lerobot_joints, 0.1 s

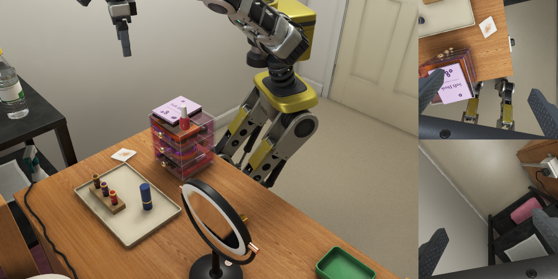R joints 125 46 -112 82 -67 98 -147, 481 -284 307, 0 0 -100, 0 100 0, 110. L joints 132 15 -119 62 -48 97 -141, 503 117 374, 0 0 -100, 0 -100 0, 110. Torso joints 351. Base. Camera 576 1144 794, -23 -76 -60, -95 30 -1
{"right_j1.pos": 125.5, "right_j2.pos": 46.0, "right_j3.pos": -111.5, "right_j4.pos": 82.1, "right_j5.pos": -67.0, "right_j6.pos": 98.3, "right_j7.pos": -146.9, "right_grip.pos": 100, "left_j1.pos": 132.4, "left_j2.pos": 15.4, "left_j3.pos": -119.0, "left_j4.pos": 62.2, "left_j5.pos": -47.6, "left_j6.pos": 97.1, "left_j7.pos": -141.1, "left_grip.pos": 100, "t1.pos": 350.8, "forward.pos": 0.0, "left.pos": 0.0, "turn_left.pos": 0.0}

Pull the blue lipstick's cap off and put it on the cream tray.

{"right_j1.pos": 125.1, "right_j2.pos": 46.1, "right_j3.pos": -111.3, "right_j4.pos": 82.8, "right_j5.pos": -67.1, "right_j6.pos": 97.0, "right_j7.pos": -145.5, "right_grip.pos": 100, "left_j1.pos": 132.4, "left_j2.pos": 16.3, "left_j3.pos": -119.1, "left_j4.pos": 63.4, "left_j5.pos": -48.0, "left_j6.pos": 96.4, "left_j7.pos": -141.1, "left_grip.pos": 100, "t1.pos": 350.7, "forward.pos": 0.2, "left.pos": -0.1, "turn_left.pos": 0.0}
